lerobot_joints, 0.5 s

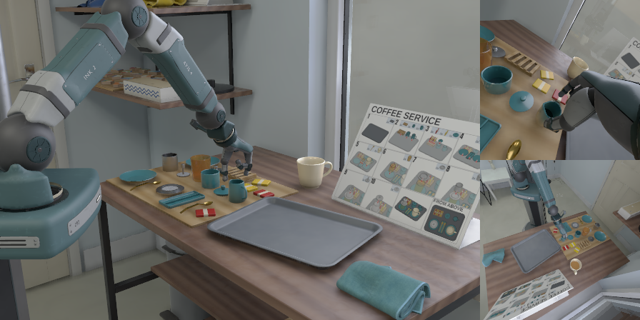R joints -53 44 97 0 19, 422 526 89, -13 16 -98, 79 61 0, 37, tips 15 11 124, 15 83 125, 6 44 74. Torso joints 623. Base. Camera 508 -963 586, -5 96 -29, 100 4 -2
{"j1.pos": -53.2, "j2.pos": 44.1, "j3.pos": 97.4, "j4.pos": -0.1, "j5.pos": 19.4, "grip.pos": 39, "thumb_x.pos": 15.3, "thumb_y.pos": 10.8, "thumb_z.pos": 124.4, "index_x.pos": 15.5, "index_y.pos": 82.8, "index_z.pos": 125.2, "middle_x.pos": 6.4, "middle_y.pos": 43.5, "middle_z.pos": 74.3, "t1.pos": 623.3, "forward.pos": 0.0, "left.pos": 0.0, "turn_left.pos": 0.0}

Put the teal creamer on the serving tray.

{"j1.pos": -53.3, "j2.pos": 47.8, "j3.pos": 97.0, "j4.pos": -3.4, "j5.pos": 19.4, "grip.pos": 39, "thumb_x.pos": 15.3, "thumb_y.pos": 10.5, "thumb_z.pos": 124.4, "index_x.pos": 15.6, "index_y.pos": 82.9, "index_z.pos": 125.5, "middle_x.pos": 6.4, "middle_y.pos": 43.6, "middle_z.pos": 73.9, "t1.pos": 623.3, "forward.pos": -0.3, "left.pos": 0.0, "turn_left.pos": 0.0}
